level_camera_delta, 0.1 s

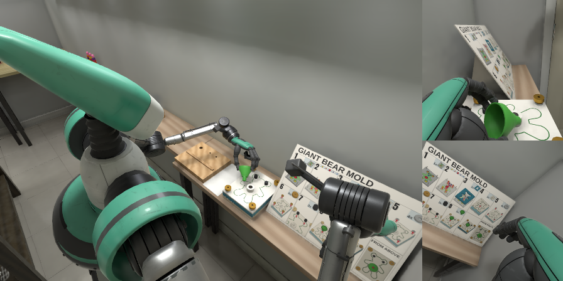R 249 441 259, 0 100 0, 83 0 55, 96, tips 15 -12 123, 21 106 124, 4 106 125, -13 107 122, -28 104 102. L 125 697 732, 2 76 -65, -86 34 38, 49, tips 15 -14 124, 24 -79 126, 6 -78 125, -9 -40 60, -21 -40 54. Base. Camera 810, -2 60 80, 100 3 0

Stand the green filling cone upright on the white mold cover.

R500500500 L501491489518493500485t500493499i500504499m500503499r499499498l500499498 B500500500
